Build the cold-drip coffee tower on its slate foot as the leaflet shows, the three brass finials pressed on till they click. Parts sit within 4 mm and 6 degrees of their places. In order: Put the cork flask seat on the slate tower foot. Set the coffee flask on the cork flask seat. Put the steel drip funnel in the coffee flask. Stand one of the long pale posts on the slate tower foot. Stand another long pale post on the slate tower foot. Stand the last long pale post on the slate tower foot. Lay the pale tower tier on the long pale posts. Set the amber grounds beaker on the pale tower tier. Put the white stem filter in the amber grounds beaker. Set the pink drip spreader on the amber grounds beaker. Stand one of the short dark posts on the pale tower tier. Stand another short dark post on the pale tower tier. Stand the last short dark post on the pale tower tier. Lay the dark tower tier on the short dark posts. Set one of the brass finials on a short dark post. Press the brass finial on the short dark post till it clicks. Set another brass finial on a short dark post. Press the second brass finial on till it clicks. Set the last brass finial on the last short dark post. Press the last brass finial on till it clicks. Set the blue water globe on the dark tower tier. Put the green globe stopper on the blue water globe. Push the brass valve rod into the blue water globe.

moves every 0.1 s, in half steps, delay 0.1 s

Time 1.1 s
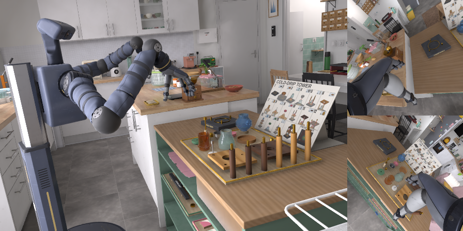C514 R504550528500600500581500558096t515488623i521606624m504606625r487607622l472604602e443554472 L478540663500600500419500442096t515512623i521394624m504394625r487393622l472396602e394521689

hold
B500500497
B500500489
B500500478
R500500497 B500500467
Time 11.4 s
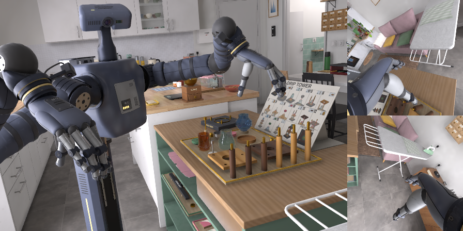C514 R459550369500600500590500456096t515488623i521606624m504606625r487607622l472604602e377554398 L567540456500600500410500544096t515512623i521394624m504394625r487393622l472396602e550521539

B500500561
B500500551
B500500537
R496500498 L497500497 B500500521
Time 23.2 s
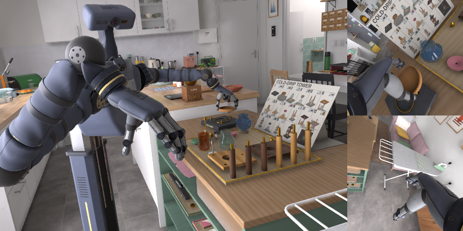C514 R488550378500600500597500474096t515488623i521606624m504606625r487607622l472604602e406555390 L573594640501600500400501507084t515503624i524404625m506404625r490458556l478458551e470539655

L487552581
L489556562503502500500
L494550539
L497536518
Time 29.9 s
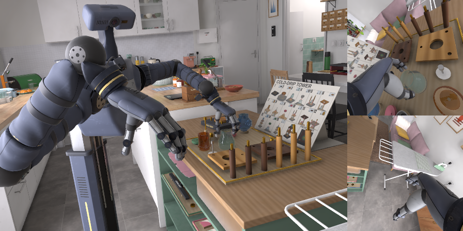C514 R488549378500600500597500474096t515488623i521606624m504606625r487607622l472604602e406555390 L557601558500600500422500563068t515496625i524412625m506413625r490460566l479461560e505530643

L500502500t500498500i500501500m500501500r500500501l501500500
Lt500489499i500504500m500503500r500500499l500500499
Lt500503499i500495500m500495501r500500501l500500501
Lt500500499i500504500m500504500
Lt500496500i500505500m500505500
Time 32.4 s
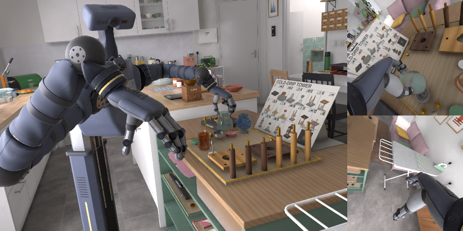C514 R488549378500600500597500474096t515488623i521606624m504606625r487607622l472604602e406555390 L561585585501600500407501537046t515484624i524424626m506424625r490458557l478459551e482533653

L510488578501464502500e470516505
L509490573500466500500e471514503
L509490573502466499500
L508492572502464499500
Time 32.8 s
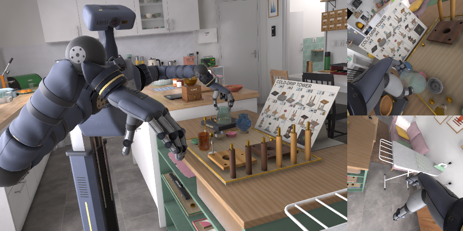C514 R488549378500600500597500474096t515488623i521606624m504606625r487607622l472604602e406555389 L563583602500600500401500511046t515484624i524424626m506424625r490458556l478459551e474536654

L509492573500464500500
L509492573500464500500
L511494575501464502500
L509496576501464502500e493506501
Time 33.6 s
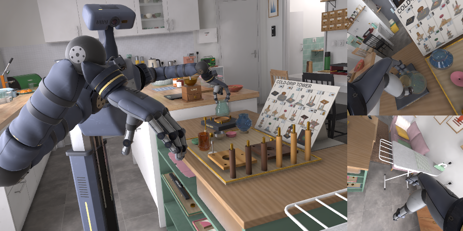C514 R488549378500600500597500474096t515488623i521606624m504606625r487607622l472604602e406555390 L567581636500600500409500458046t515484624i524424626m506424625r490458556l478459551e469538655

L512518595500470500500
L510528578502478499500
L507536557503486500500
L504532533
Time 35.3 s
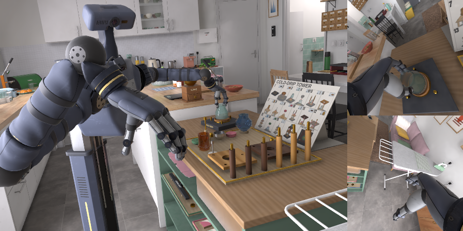C514 R488549378500600500597500474096t515488623i521606624m504606625r487607622l472604602e406555389 L569593660501600498422500437046t515484624i524424626m506424625r490458556l478459551e469537655

L500508500
L499504498
hold
hold
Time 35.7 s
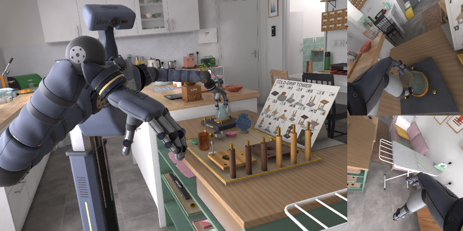C514 R488549378500600500597500474096t515488623i521606624m504606625r487607622l472604602e406555389 L570596660501600498422500437046t515485624i524424626m506424625r490458556l478459551e470537655

hold
L500500500t500491499i499505499m500504499
Lt500499500i500500501m500501500
L500498500t500501500i500498500m500498500
Lt500502500i500497500m500497500
L500496500t500503500i500496500m500496500
L500494500t500508500i500492500m500492500r500501502l500501501
L500486500t500509500i500490500m500490500r500503503l500502505
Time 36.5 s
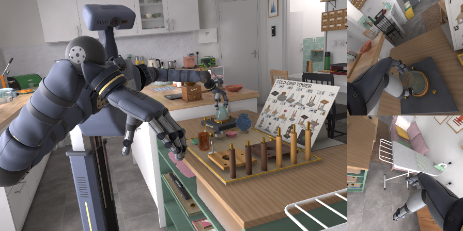C514 R488549378500600500597500474096t515488623i521606624m504606625r487607622l472604602e406555390 L569596660501600498422500437052t515487624i524420626m506421626r490458556l478459551e470537655

L499476498i500493499r500501506
L497462487t500503500r500501504
L494454474500504500500r500500503l501500502
L488462452500516500500r500500502l501500502
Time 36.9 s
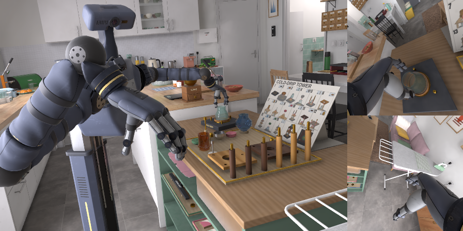C514 R488549378500600500597500474096t515488623i521606624m504606625r487607622l472604602e406555389 L569590659501600498422500437070t515496625i524411625m506411626r490460561l478461555e469537655

L484476435500528500500r500500502e482514500
L484490435500534500500r500500502l500500502
L488498439500536500500r500500502l500500502
L488504445500536500500r500500502
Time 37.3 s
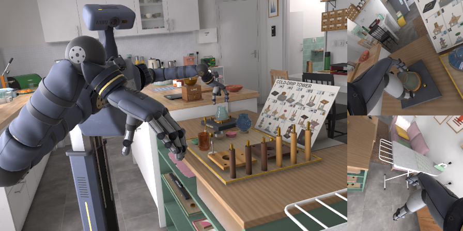C514 R488549378500600500597500474096t515488623i521606624m504606625r487607622l472604602e406555390 L566585646501600499412500452070t515496625i524411625m506411626r490460564l479461558e465539655

L487506448500534500500
L487506451500534500500r500500501
L488506452500536500500
L488508455498536501500
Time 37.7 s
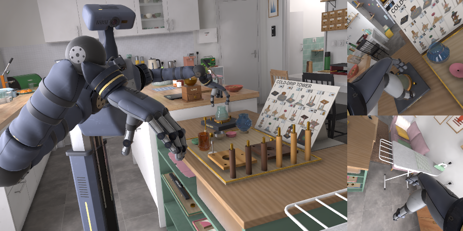C514 R488549378500600500597500474096t515488623i521606624m504606625r487607622l472604602e406555390 L564586635501600499403500477070t515496625i524411625m506411626r490460566l478461559e463539655

L489508457498534501500
L491508458500534500500e497506500
L489508457500536500500e502508499
L489508457500536500500
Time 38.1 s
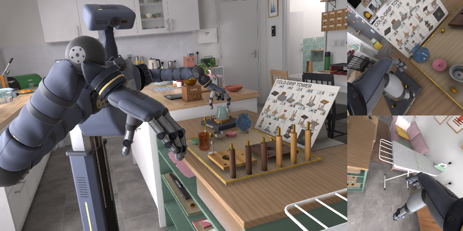C514 R488549378500600500597500474096t515488623i521606624m504606625r487607622l472604602e406555390 L562587625500600499400500503070t515496625i524411625m506411626r490460566l478461559e462539655

L489510457500534500500
L489510457500534500500
L489510457500536500500
L491510455500536500500
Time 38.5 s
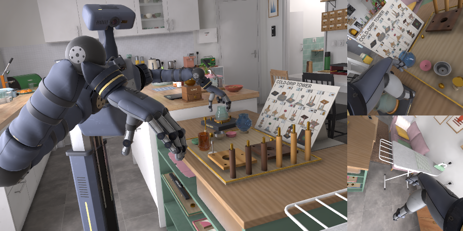C514 R488549378500600500597500474096t515488623i521606624m504606625r487607622l472604602e406555390 L559589616500600500404500530070t515496625i524411625m506411626r490460566l478461559e463539655

L490512454500534500500
L488514452500534500500
L489516449500534500500
L486520446498534501500
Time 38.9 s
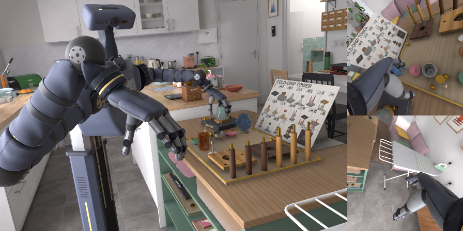C514 R488549378500600500597500474096t515488623i521606624m504606625r487607622l472604602e406555390 L557592605500600500416500554070t515496625i524411625m506411626r490460566l478461559e467537655

L486524443498534501500e527500498
L487528448500528500500e533498496
L491528455499522498500
L493528470500514500500
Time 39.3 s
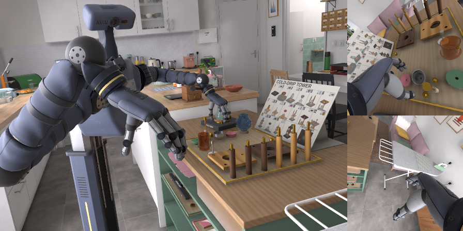C514 R488550378500600500597500474096t515488623i521606624m504606625r487607622l472604602e406555390 L555597594500600500431500572070t515496625i524411625m506411626r490460566l478461559e473536654

L494522484
L496514493
hold
hold
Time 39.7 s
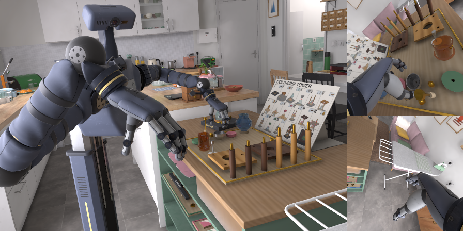C514 R488549378500600500597500474096t515488623i521606624m504606625r487607622l472604602e406555389 L553602589500600500436499577070t515496625i524411625m506411626r490460566l478461559e477535654

hold
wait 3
L501506502
L501514502
L501524502499500498500
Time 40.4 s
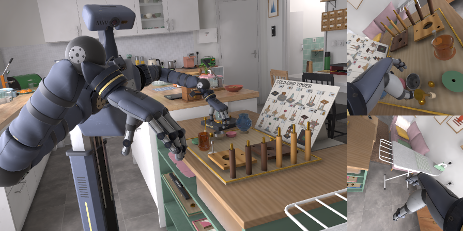C514 R488549378500600500597500474096t515488623i521606624m504606625r487607622l472604602e406555389 L553603589500600500436500576070t515496625i524411625m506411626r490460566l478461559e477535654

L500534500
L500538500
L500536500
L500528500
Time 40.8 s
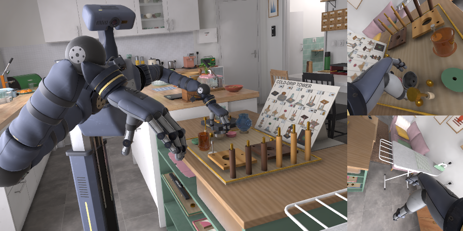C514 R488549378500600500597500474096t515488623i521606624m504606625r487607622l472604602e406555389 L554610589500600500436500576070t515496625i524411625m506411626r490460566l478461559e479534653

L500516500
L500508500
hold
hold
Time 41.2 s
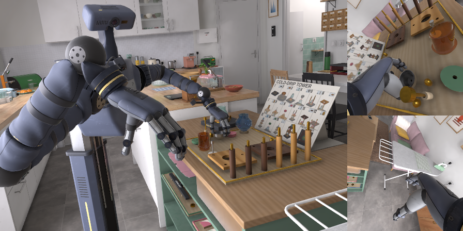C514 R488549378500600500597500474096t515488623i521606624m504606625r487607622l472604602e406555389 L554613589500600500436501577070t515496625i524411625m506411626r490460566l478461559e481534653

hold
Lt500496500i500506500m500505500
hold
Lt500496500i500506500m500505500
Lt500496500i500505500m500505500
Lt500496500i500505500m500505500
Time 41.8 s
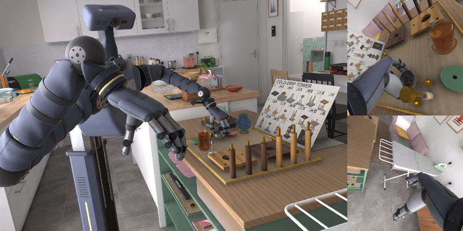C514 R488549378500600500597500474096t515488623i521606624m504606625r487607622l472604602e406555389 L554613589501600500436501576062t515493625i524417625m506416626r490460566l478461559e481534653

Lt500496500i500505500m500505500
Lt500496500i500505500m500505500
Lt500501500i499500500m500505500
Li500499500m500502500
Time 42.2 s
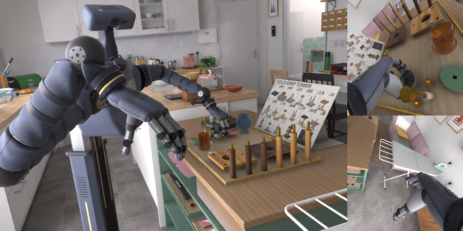C514 R488549378500600500597500474096t515488623i521606624m504606625r487607622l472604602e406555389 L554613589501600500436501576053t515490625i524422625m506421626r490460566l478461559e481534653

Lt500494500i500502500m500502499
Lt500488499i500505499m500503498r500500497l500500498
Lt500484498i499507499m500505498l501500497
L500494500t501486499m500506499r500500497
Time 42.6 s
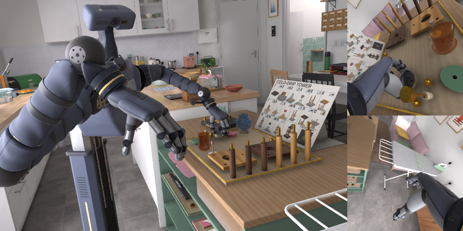C514 R488549378500600500597500474096t515488623i521606624m504606625r487607622l472604602e406555389 L554613589501600500436501576051t515488624i524422625m506422625r490460564l478461558e481534653

L500484500i499508500m500508499r500500497l501499498
L500468506500498500500t501487499r500500497l501499498
L503452516500496500500r500500497l500500498
L507444530500490500500r500500497l500500498
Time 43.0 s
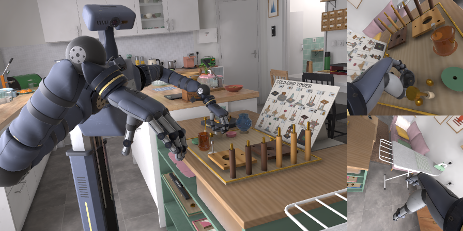C514 R488550378500600500597500474096t515488623i521606624m504606625r487607622l472604602e406555389 L554608590501600500435501576050t515488625i524423626m506423625r490460561l479460555e479534653

L512446548500478500500
L514454557500468500500m500506499r500499497l500499498
L514464557500466500500
L513472552500466500500
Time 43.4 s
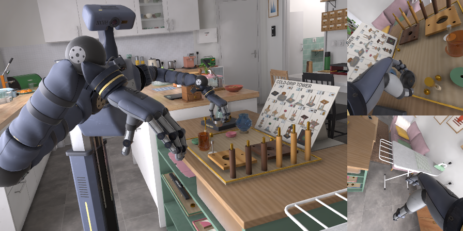C514 R488549378500600500597500474096t515488623i521606624m504606625r487607622l472604602e406555389 L556598600501600500422501563051t515488625i524423626m506423626r490460558l479459553e471536655

L511476551500464500500r499499499l500499499
L510478546500464500500
L510480546501466502500
L511482543501466502500r500498499
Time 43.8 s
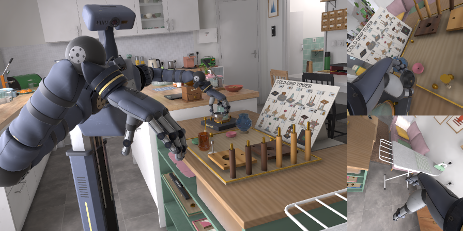C514 R488549378500600500597500474096t515488623i521606624m504606625r487607622l472604602e406555389 L559592611501600499408501540051t515488625i524423626m506423626r490459556l478458551e465536655

L511484543500464500500
L511484543500464500500e492508499
L511484543500466500500
L511484543502466499500
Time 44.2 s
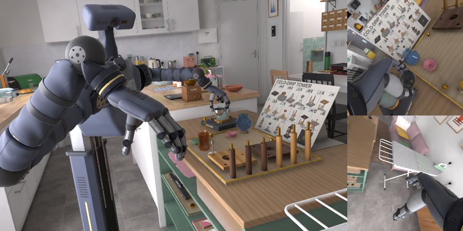C514 R488549378500600500597500474096t515488623i521606624m504606625r487607622l472604602e406555389 L561589621500600499401500515051t515488625i524423626m506423626r490457556l478458551e463537655

L511486543503466500500
L511486543500466500500
L511486543500466500500
L510488546500464500500
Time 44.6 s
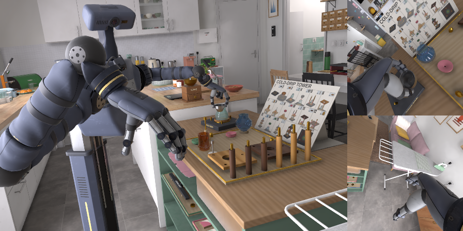C514 R488550378500600500597500474096t515488623i521606624m504606625r487607622l472604602e406555390 L563586630501600500401501489051t515488625i524423626m506423626r490457556l478458551e462537655

L510486546500464500500
L512486548501466502500e513502500
L513486552501466502500e517506499
L514488557500466500500e517502499
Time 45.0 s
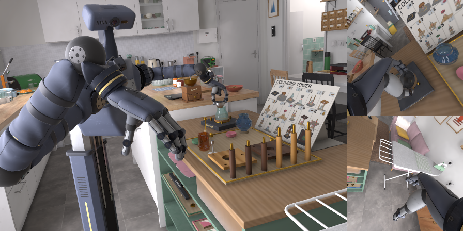C514 R488549378500600500597500474096t515488623i521606624m504606625r487607622l472604602e406555390 L565583641500600500407500463051t515488625i524423626m506423626r490457556l478458551e464537655

L513490559502466499500
L513494559503470500500
L513498559501474502500
L512506548500482500500
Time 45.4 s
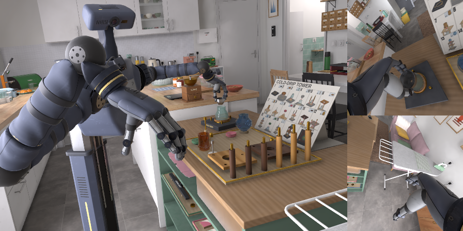C514 R488549378500600500597500474096t515488623i521606624m504606625r487607622l472604602e406555390 L568581654500600500419500442051t515488625i524423626m506423626r490457556l478458551e468536655

L506514529
L502516514
hold
hold
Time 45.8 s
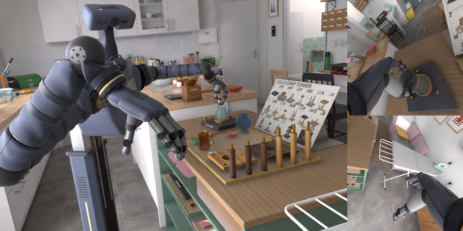C514 R488549378500600500597500474096t515488623i521606624m504606625r487607622l472604602e406555390 L569584660500600500422500437051t515488625i524423626m506423626r490457556l478458551e470536655

hold
hold
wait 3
L501506502
L504514502499500498500
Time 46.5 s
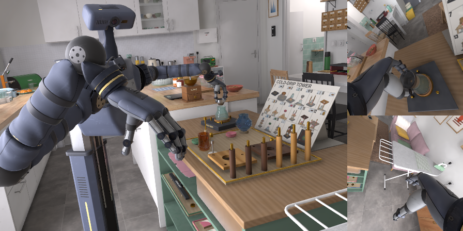C514 R488549378500600500597500474096t515488623i521606624m504606625r487607622l472604602e406555390 L569584660500600500422500437051t515488625i524423626m506423626r490457556l478458551e469536655

L503520500
L500522500
L500524500
L499524498
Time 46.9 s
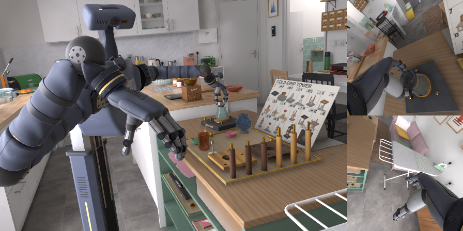C514 R488549378500600500597500474096t515488623i521606624m504606625r487607622l472604602e406555390 L570588660501600500422500437051t515488625i524423626m506423626r490457556l478458551e470535655

L499518498
L500510500
L500506500
L500502500
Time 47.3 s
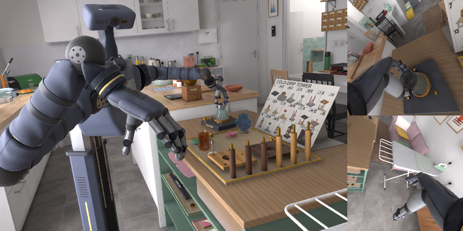C514 R488549378500600500597500474096t515488623i521606624m504606625r487607622l472604602e406555390 L570592660501600500422500437051t515488625i524423626m506423626r490457556l478458551e470535655

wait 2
L500500500t500493499i500504499m500503499
Lt500499500i500500501m500501500
L500498500t500501500i500498500m500498500
Lt500502500i500497500m500497500
L500496500t500503500i500496499m500496500
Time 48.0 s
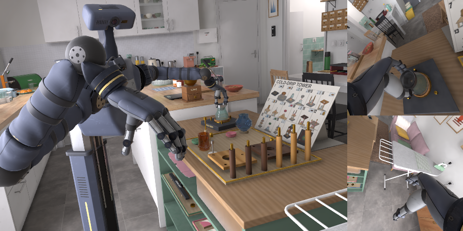C514 R488549378500600500597500474096t515488623i521606624m504606625r487607622l472604602e406555390 L570592660501600500422500437054t515490624i524421626m506422626r490457556l478458551e470535655

L500494500t500506500i500492500m500491500r500501502l500501501
L500486500t500504500i500493500m500493500r500503503l500500503
L500474497t500501500i500496500r500501505l500501504
L503462482r500501503
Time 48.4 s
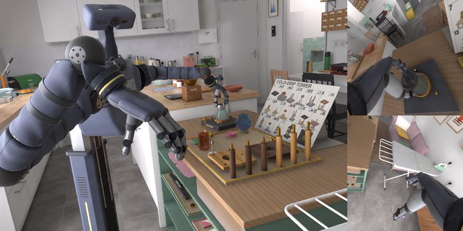C514 R488549378500600500597500474096t515488623i521606624m504606625r487607622l472604602e406555390 L570589660501600500422501437067t515495624i524413626m506413626r490459558l478459553e470535655

L506456458r500500502l501503504
L512458430500506500500t500499500r500500502l501502503
L515466409500510500500r500500502l501501503
L517474399500512500500r500500502
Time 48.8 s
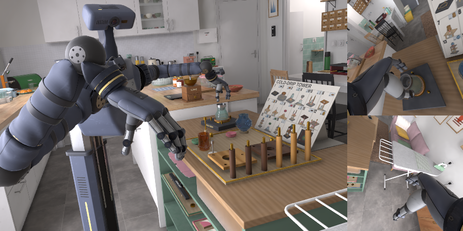C514 R488549378500600500597500474096t515488623i521606624m504606625r487607622l472604602e406555390 L572581649501600500420501440066t515494624i524413626m506413626r490459562l479461558e472534655

L517478396500514500500r500500502
L516482395500516500500r500500502l500500501
L518486394498518501500r500500502
L518488394498518501500
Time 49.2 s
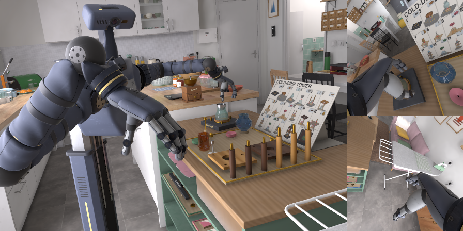C514 R488549378500600500597500474096t515488623i521606624m504606625r487607622l472604602e406555390 L576576626501600500414501449066t515494624i524413626m506413626r490459564l479461559e481532653

L518490394500518500500r500500501
L518490394500520500500
Re502500499 L516490395500522500500e563480473
L516492395500522500500
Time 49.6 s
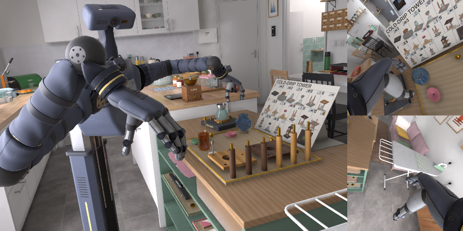C514 R488549378500600500597500474096t515488623i521606624m504606625r487607622l472604602e406555390 L580574603501600500408501462066t515494624i524413626m506413626r490459565l478461559e494529649

L518490394500520500500
L516496392500522503500
L518494394500522500500
L516494395499522498500
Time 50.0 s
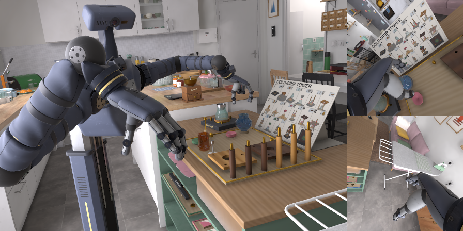C514 R488549378500600500597500474096t515488623i521606624m504606625r487607622l472604602e406555389 L583572579500600500403500477066t515494624i524413626m506413626r490459565l478461559e509525641

L516494395500522500500e560480444
L516496395500522500500e559476437
L518494394499522498500
L518496394498522501500
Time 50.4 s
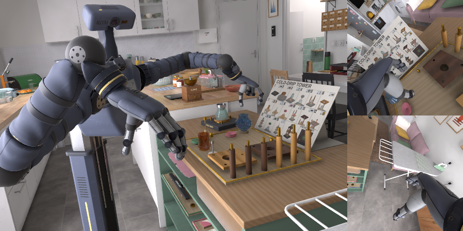C514 R488549378500600500597500474096t515488623i521606624m504606625r487607622l472604602e406555389 L587571556501600500400501494066t515494624i524413626m506413626r490459565l478461559e522520628

L518496394498520501500
L518496394499518498500
L516500395499518498500e541492421
L515500393500518500500e537492417
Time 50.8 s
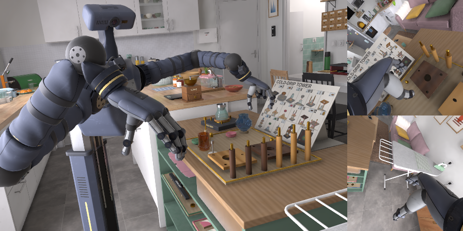C514 R488549378500600500597500474096t515488623i521606624m504606625r487607622l472604602e406555390 L591571533500600500400500509066t515494624i524413626m506413626r490459565l478461559e533519612

L516500395500516500500e533498415
L516502395499514498500e529502410
L517506399499512498500e521504414
L515512412499510498500e517510421
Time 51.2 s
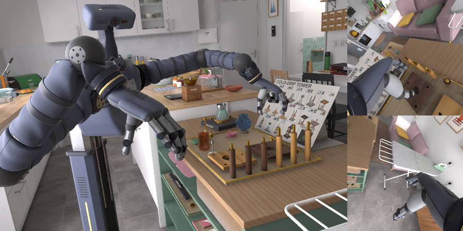C514 R488549378500600500597500474096t515488623i521606624m504606625r487607622l472604602e406555390 L595571510500600500402500520066t515494624i524413626m506413626r490459565l478461559e541518593

L510514428499508498500e511510433
L507516452
L503518476
L504510492
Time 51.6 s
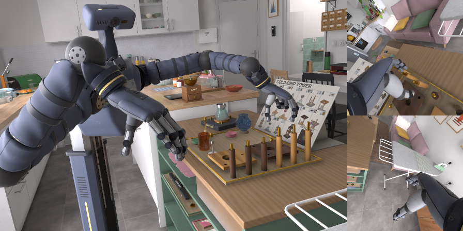C514 R488550378500600500597500474096t515488623i521606624m504606625r487607622l472604602e406555390 L597574496500600500403500525066t515493624i524413626m506413626r490459565l478461559e544520579

L502504499500500500500
hold
hold
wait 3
L494504500t500492500i500507500m500508500
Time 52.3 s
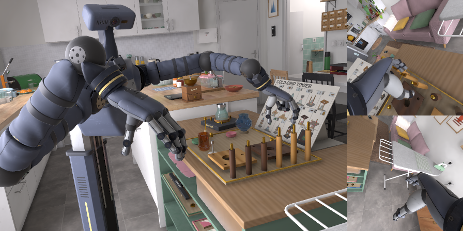C514 R488549378500600500597500474096t515488623i521606624m504606625r487607622l472604602e406555390 L597575495500600500403500525066t515493624i524413626m506413626r490459565l478461559e544521577

L490510501500502500500t500488500i500510500m500512500
L491522502t500489500i500511500m500512500
L494536502t500497500i500501500m500502499
L498548501t501485498i499507499m500507498r500500499l501499498
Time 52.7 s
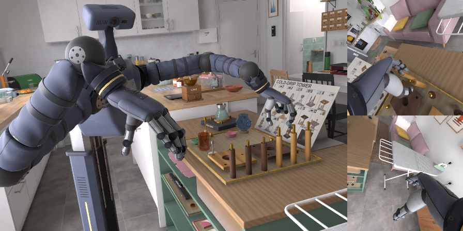C514 R488549378500600500597500474096t515488623i521606624m504606625r487607622l472604602e406555390 L596579496500600500403500526043t515483625i524423626m506425626r490459565l478461559e544522578

L500552500t500501500i500502500m500501500r500500501l501500500
L500548500t501490498i499509499m500508499r500500499l500500499
L500542500t500504501i500501500m500499501r500500501l500500501e500514497
L498530501
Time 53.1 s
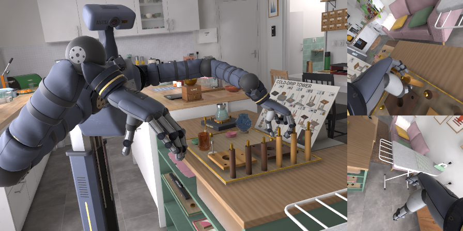C514 R488550378500600500597500474096t515488623i521606624m504606625r487607622l472604602e406555390 L596590496500600500403500526032t516476624i523429625m506430625r490459565l479461559e544528578

L499518498
L500510500
Li500499500
hold
